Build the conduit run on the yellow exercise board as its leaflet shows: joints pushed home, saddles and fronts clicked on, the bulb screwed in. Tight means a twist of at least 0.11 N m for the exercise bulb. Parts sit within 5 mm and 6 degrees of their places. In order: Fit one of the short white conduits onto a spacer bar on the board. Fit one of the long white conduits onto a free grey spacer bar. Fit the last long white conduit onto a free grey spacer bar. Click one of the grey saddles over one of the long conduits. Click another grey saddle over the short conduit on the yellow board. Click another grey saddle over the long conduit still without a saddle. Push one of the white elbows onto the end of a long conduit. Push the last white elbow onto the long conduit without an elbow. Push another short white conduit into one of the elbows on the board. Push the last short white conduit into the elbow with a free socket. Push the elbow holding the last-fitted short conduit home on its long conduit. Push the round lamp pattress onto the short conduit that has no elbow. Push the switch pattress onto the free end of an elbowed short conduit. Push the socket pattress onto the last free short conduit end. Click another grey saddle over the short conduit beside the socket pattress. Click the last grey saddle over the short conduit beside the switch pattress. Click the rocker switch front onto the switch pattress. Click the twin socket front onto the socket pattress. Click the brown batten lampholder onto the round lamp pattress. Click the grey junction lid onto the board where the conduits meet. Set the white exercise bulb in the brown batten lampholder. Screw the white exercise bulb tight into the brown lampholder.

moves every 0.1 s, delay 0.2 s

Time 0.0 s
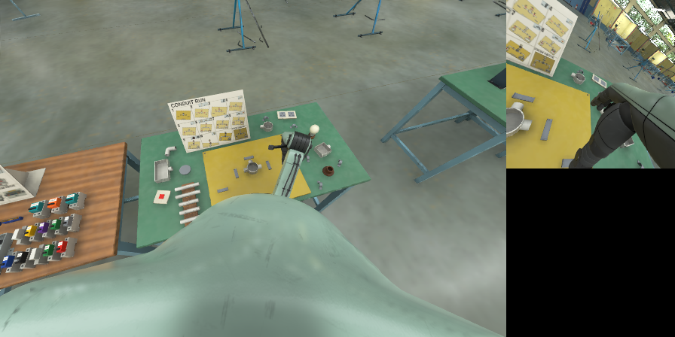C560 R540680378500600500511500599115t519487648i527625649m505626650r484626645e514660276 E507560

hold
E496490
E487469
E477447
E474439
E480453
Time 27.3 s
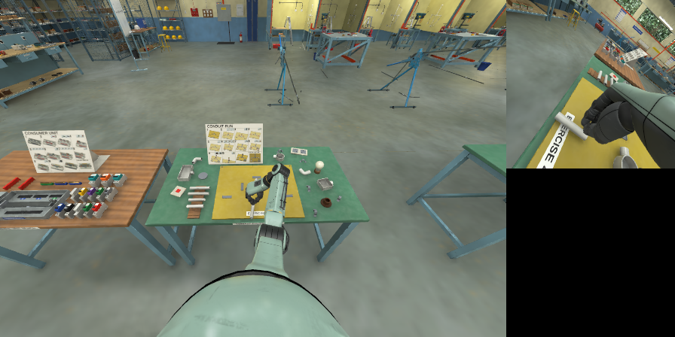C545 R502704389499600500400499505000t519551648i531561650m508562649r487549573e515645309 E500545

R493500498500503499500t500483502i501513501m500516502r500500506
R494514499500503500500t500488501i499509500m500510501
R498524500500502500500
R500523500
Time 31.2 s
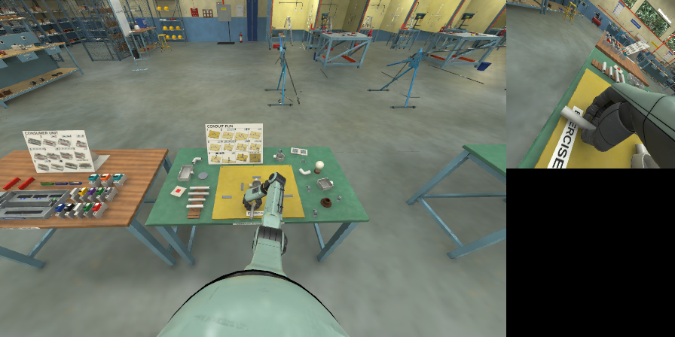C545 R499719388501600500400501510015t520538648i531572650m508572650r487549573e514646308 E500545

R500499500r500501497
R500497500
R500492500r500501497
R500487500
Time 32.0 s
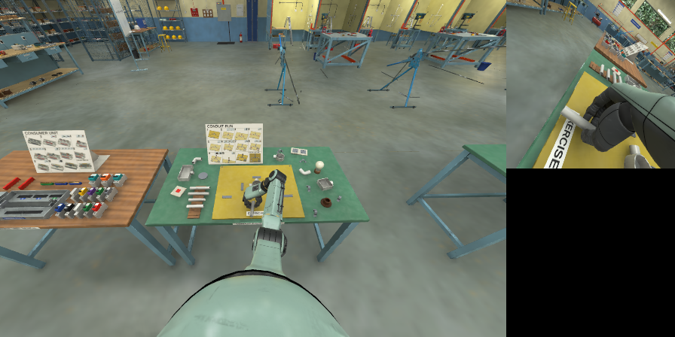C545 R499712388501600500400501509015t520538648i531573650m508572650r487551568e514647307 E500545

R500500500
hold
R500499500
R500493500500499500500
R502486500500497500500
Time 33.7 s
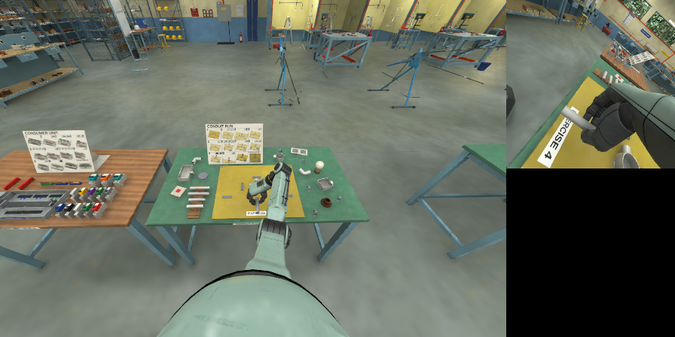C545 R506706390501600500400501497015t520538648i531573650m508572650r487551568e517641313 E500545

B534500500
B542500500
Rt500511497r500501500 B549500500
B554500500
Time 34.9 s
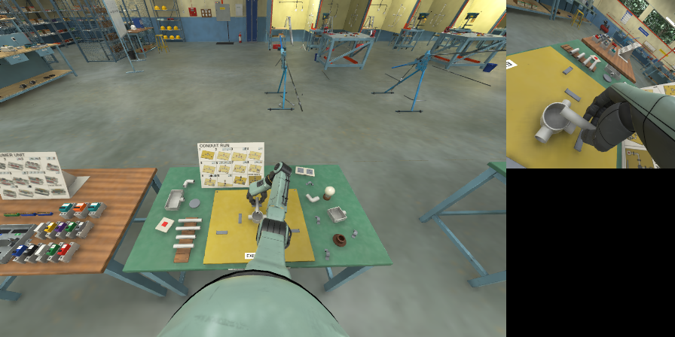C545 R506706389501600500400501497015t519538648i531572650m508573650r487552568e517641312 E500545

B521500500
B511500500
hold
hold
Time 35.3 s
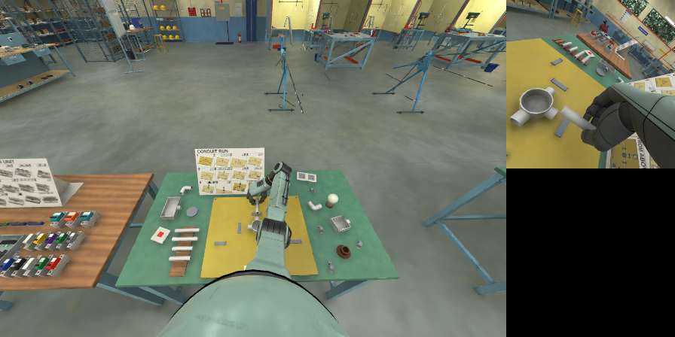C545 R506706389501600499400501497015t519538648i530572650m508573650r487552568e517641311 E500545

hold
hold
hold
R499506503
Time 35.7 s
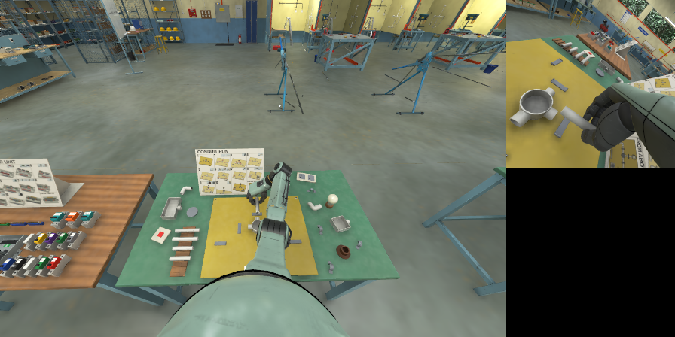C545 R506706389501600500400501497015t519538648i530572650m508573650r487552568e517641312 E500545

R498512505
R497519507
R497523506
R499519502
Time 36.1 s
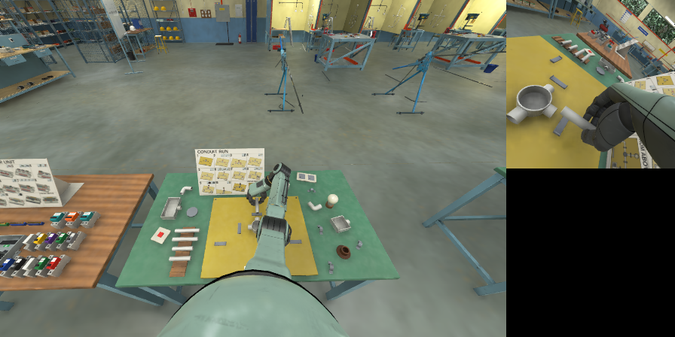C545 R505711392500600499400500497015t519538648i530572650m508573650r487552568e517638316 E500545

R500512497
R500505497
R500501498
hold
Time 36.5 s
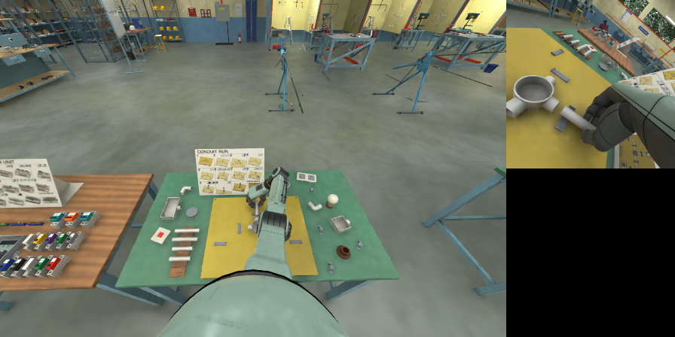C545 R505717391500600499400500497015t519538648i530572650m508573650r487552568e517637317 E500545

hold
hold
R500501497500499500500
R500501495500498500500
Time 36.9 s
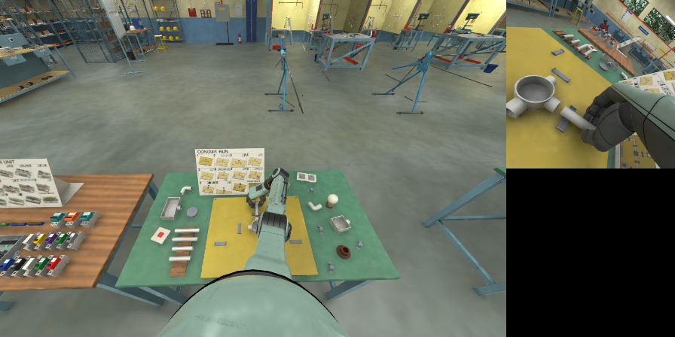C545 R505717391501600500400501497015t519538648i530572650m508573650r487552568e517637316 E500545

R500501494500498500500
R500501494
R500501494
R501500495
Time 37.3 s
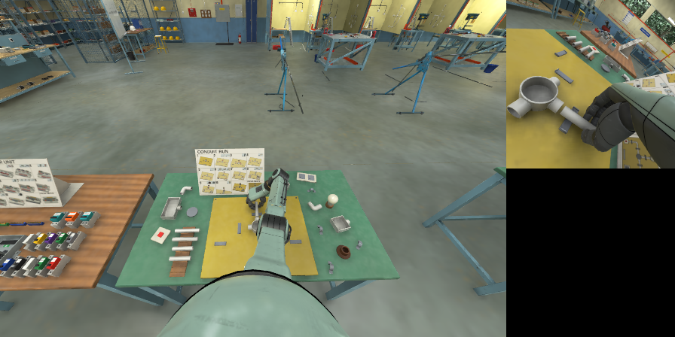C545 R505718389501600500400501495015t519538648i530572650m508573650r487552568e517639314 E500545

R500500494
R500500494
R500500495
R500500495
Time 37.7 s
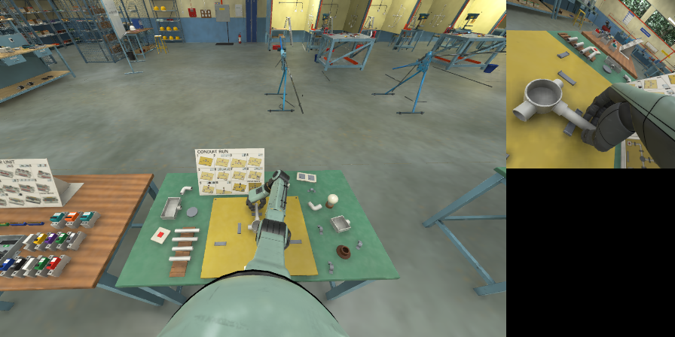C545 R505718386501600500400501495015t519538648i530572650m508573650r487552568e516642311 E500545

R500500495
R500500494
R500500494
hold
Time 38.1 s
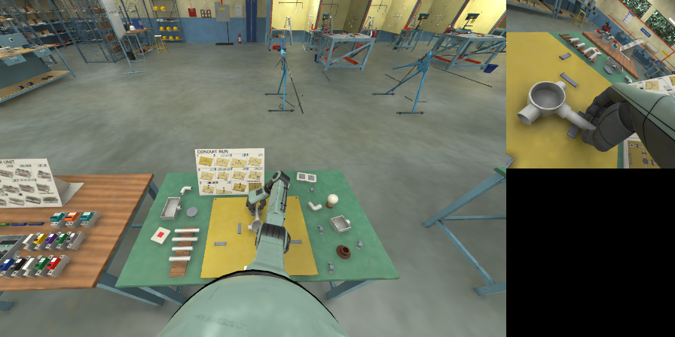C545 R505718384501600500400501495015t519538648i530572650m508573650r487552568e516645308 E500545

hold
Rt501510498i500495499
R500499500t500504499i500498499m500497499
R500498500t500500499i500501500m500501500
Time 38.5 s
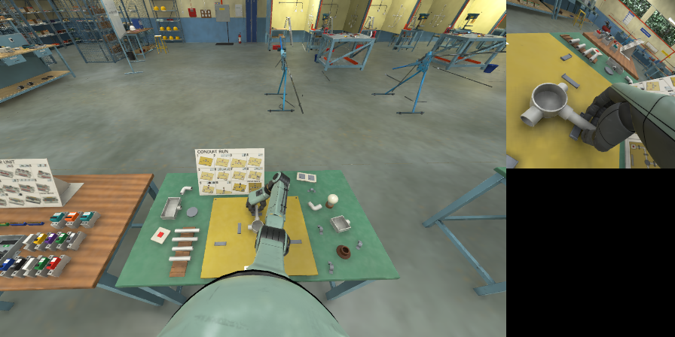C545 R505718383501600500400500495015t519538648i531572650m508573650r487552568e516646308 E500545

R500498500t500500499
R500498500t500499500i500501500m500501500
R500497500i500501500m500501500
R500490500t500498500i500502500m500502500
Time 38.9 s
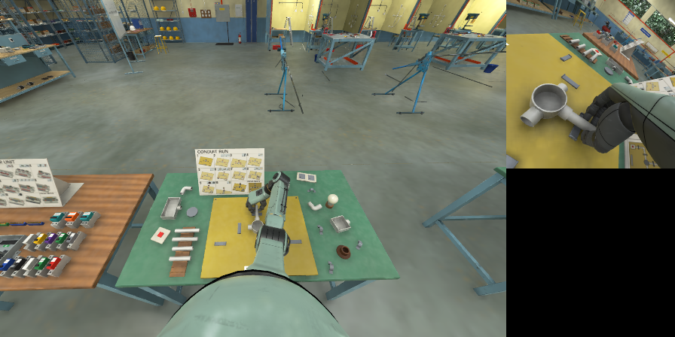C545 R505717383501600500400501495018t519537648i531574650m508574650r487552568e516646308 E500545

R499482500t500496500i500505500m500506500r500499502
R495475498500506500500i500505500r500498506
R488473495500514500500t501498500r500497508
R476480491500518500500r500498508
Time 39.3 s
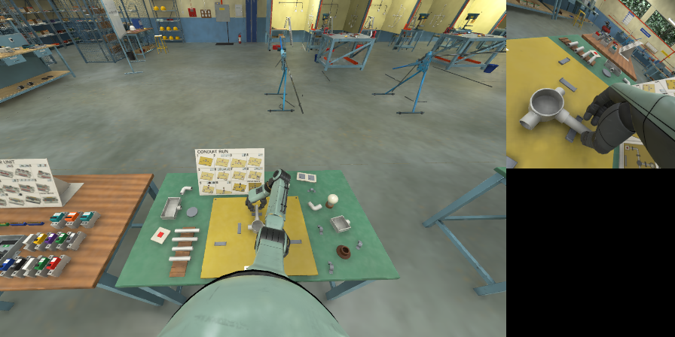C545 R504710383501600500400501498026t519533648i531578650m508579650r487551570e515648305 E500545

R465491487500521500500r500499506
R457497484500523500500
R450499482500525501500r500500502
R446500480500526501500
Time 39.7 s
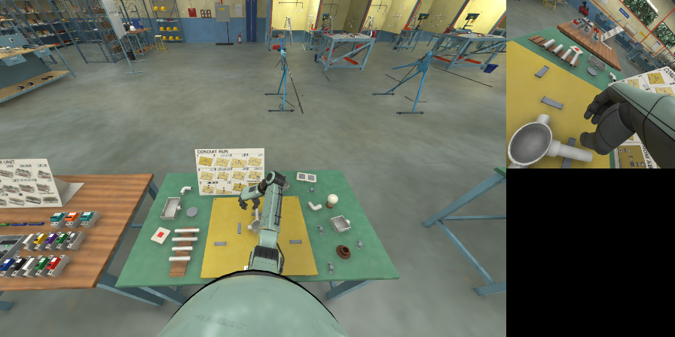C545 R490704378501600500404501529028t519533648i531580650m508580650r487548579e508658290 E500545

R446500480500526501500
R447500481500526501500
R450501482501525500500
R452501483501523500500
